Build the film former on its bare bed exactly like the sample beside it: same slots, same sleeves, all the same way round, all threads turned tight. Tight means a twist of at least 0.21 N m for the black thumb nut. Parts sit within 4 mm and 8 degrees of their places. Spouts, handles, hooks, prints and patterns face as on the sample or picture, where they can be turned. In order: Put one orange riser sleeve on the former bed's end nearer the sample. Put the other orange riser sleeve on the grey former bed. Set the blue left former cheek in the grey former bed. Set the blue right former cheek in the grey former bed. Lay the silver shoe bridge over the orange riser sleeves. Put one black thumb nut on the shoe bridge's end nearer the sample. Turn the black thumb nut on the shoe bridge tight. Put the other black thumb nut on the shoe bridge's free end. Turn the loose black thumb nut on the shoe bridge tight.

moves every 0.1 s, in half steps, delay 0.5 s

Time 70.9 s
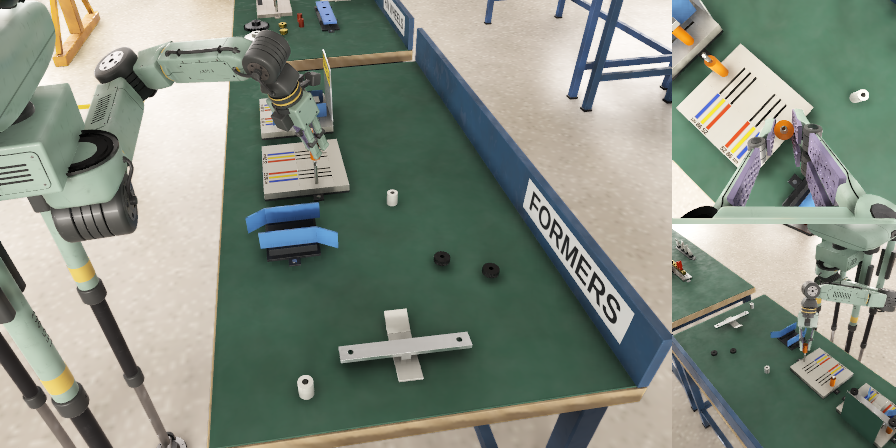C539 R481644495527591531576500435020e384609511

R498510501
R498512501
R500512500
R500512500
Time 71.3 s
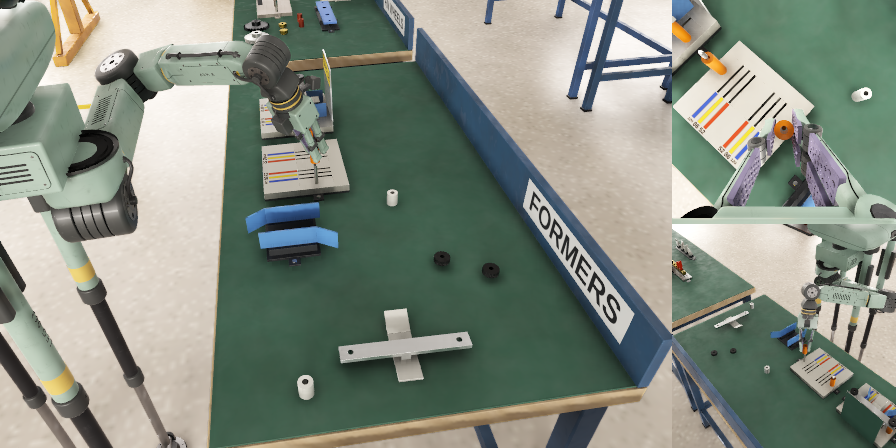C539 R481646495527591531576500435020e384610512

R500510500
R500510500
R500512500
R500512500
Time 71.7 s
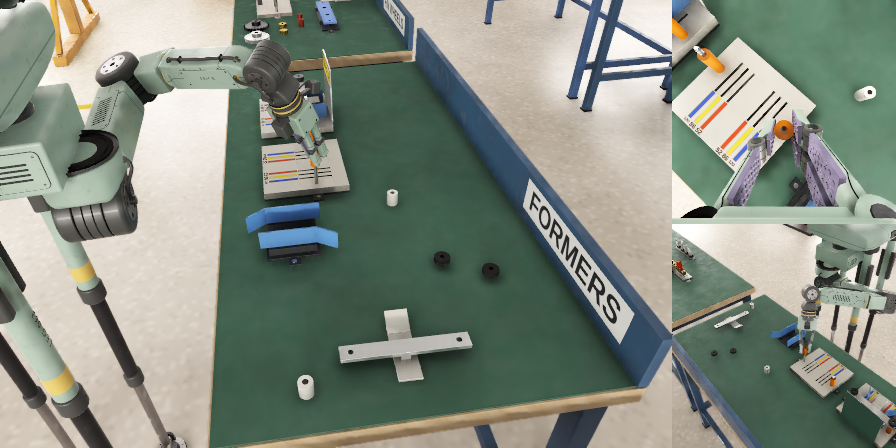C539 R481648495527591531576500435020e383612512

R500512500
R500512500
R500512500
R500512500
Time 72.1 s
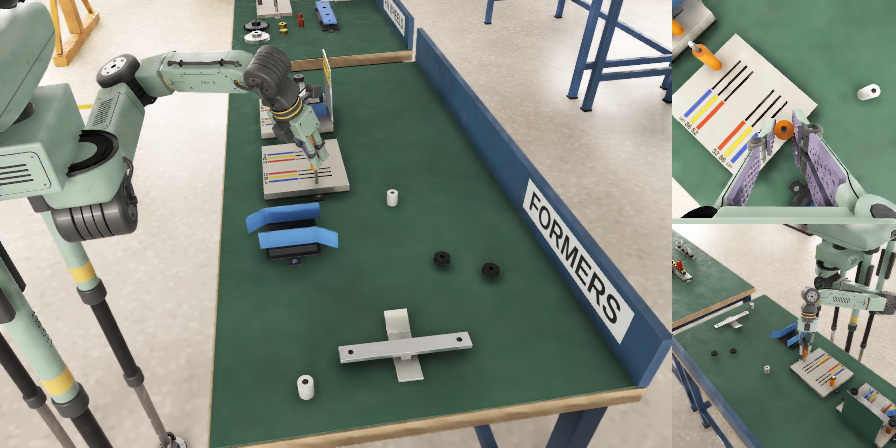C539 R481651495527591531576500435020e383613512

R500512500e497500499
R500510500
R500510500
R499512498
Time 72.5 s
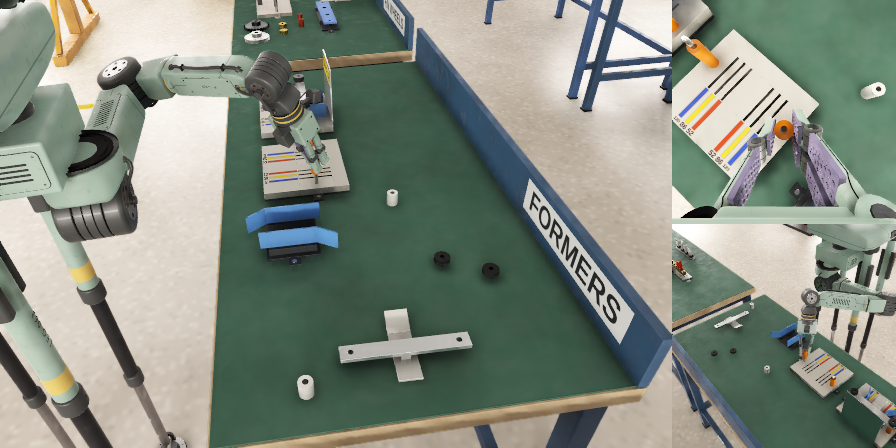C539 R481653495527591531576500435020e383614512

R499512498
R500512500
R500512500
R500512500
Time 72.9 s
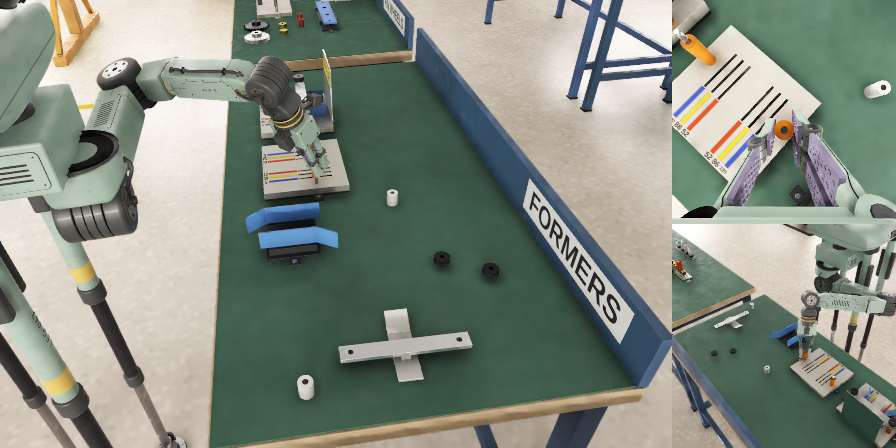C539 R481655495527591531576500435020e383615512

R500510500
R500510500
R500510500
R500508500
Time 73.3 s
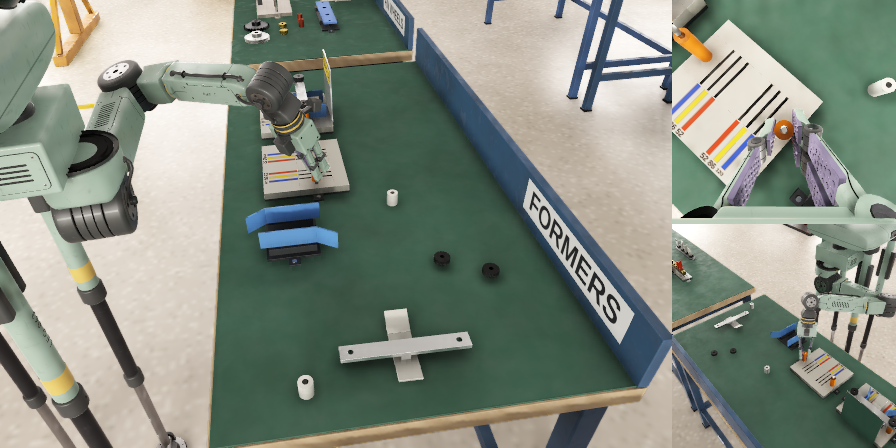C539 R481658495527591531576500435020e383616512

hold
hold
R500500500
hold
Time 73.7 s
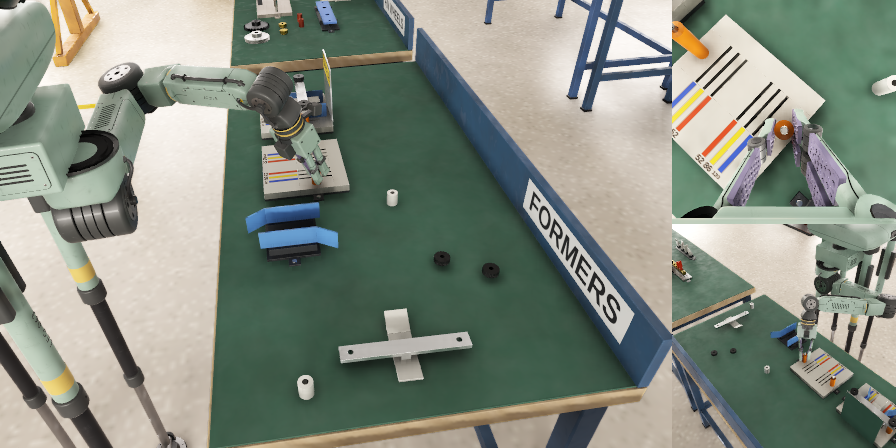C539 R481660495527591531576500435020e383617513

hold
hold
R500500500500500500515
hold
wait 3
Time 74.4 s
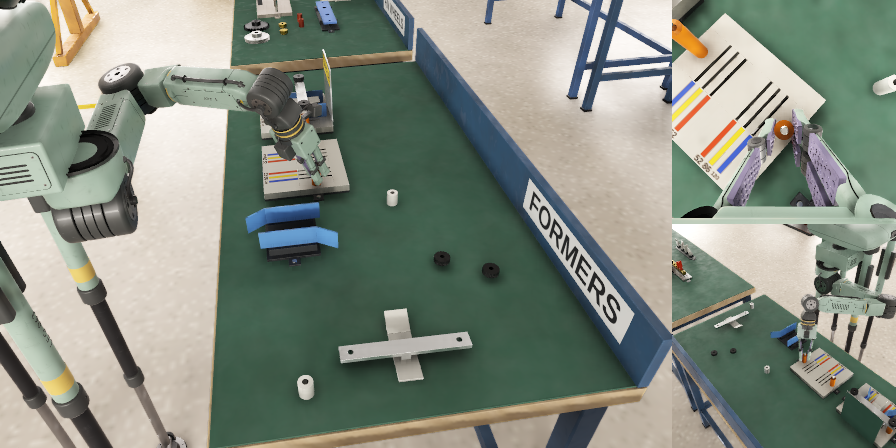C539 R481660495527591531576500435020e382618513

hold
hold
R500494500
R500482500
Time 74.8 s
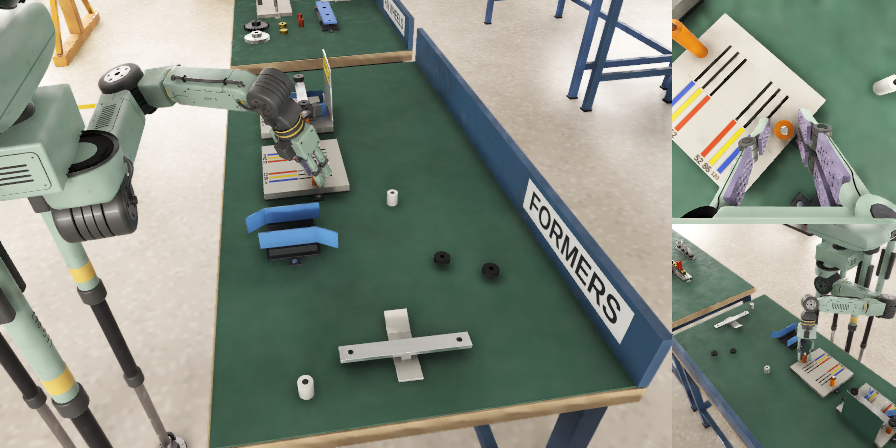C539 R481660495527591531576500435035e382618513

R500460500
R500442496496494498500
R497440492492486495500
R497450488489474490500
R495468482485460488500e503482498
R496482474479450485500e502488499
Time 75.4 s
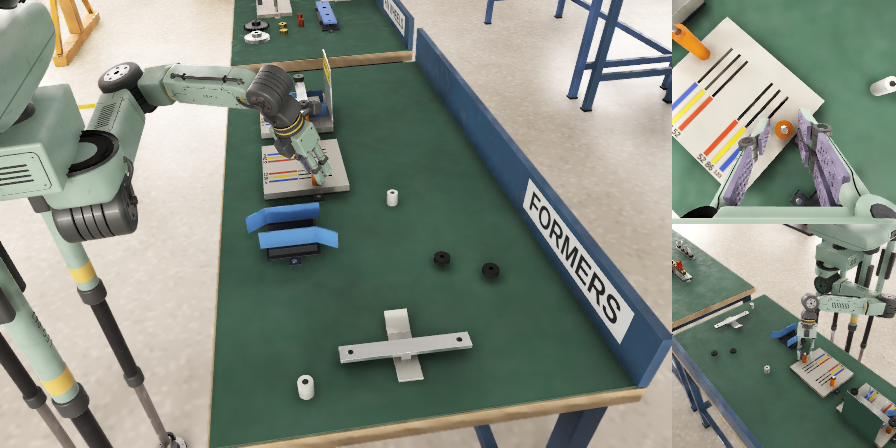C539 R481656495527591531576500435035e383616512

R493494471475444483500
R493498471475442483500
R492498469473440484500
R492498469473438484500e500498500
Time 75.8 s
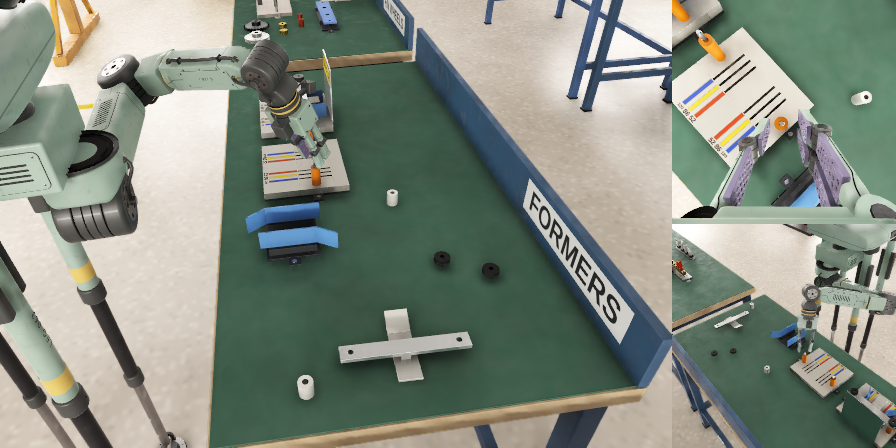C539 R480646492528592529586490449035e384612512

R492500469474440486500e502496499
R492498469473438487500e499492498
R492498469473440487500
R492498469473438487500
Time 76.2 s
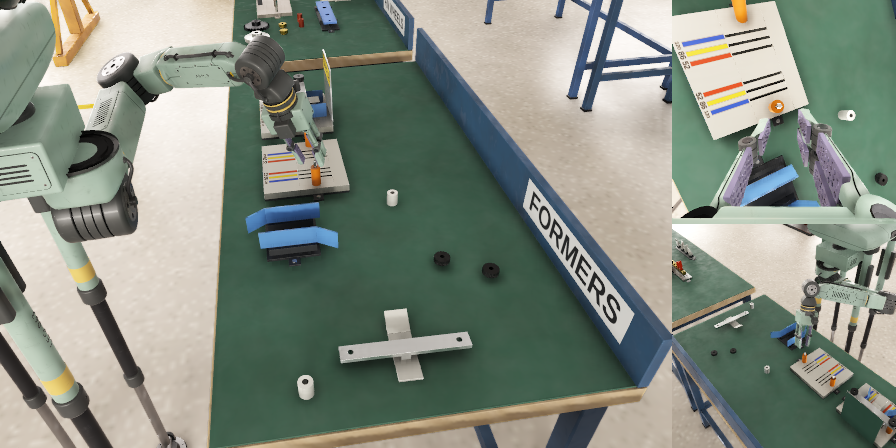C539 R479645486528593524596474490035e384612512

R492498469474438488500
R493498471473438491500e502492499
R493498471473438491500e496488498
R492498469473438491500e496490498
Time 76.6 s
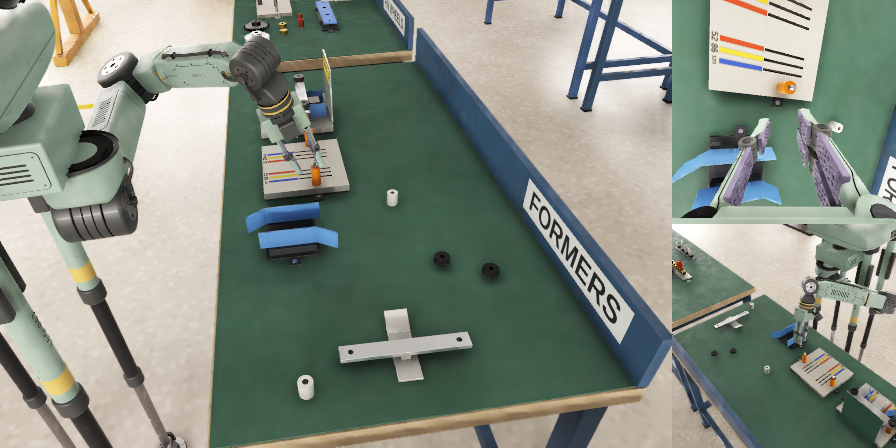C539 R477645480528594519587467536035e384611512

R492498469473438491500e496492498
R492498469471438492500e495488496
R493500471472440494500
R495502473473442496500
